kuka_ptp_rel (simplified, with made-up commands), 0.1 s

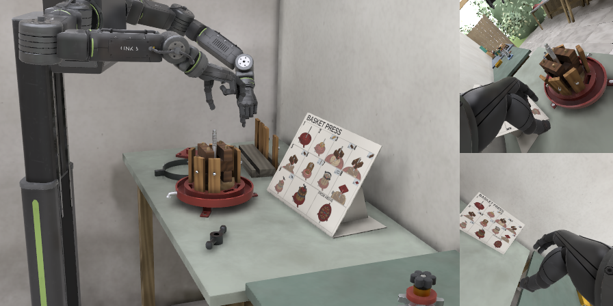R joints 84 90 -89 117 90 -33 4, 492 -329 450, 20 19 -96, 89 38 26, 59, tips 12 4 105, 20 75 105, 6 75 106, -9 34 55, -18 33 50. L joints 67 61 -98 81 126 -47 -82, 482 294 228, -1 -1 -100, -20 98 -1, 28, tips 13 -12 105, 13 -66 105, 6 -37 62, -8 -34 56, -18 -32 50. Torso joints 920. Base. Camera 674 -1974 847, -10 95 -31, 99 11 1

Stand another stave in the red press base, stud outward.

R: GRIP(58.8)
L: PTP_REL {A1 -1.26, A2 -1.78, A3 0.94, A4 -4.43, A5 1.16, A6 -0.67, A7 -1.62}
L: GRIP(27.7)
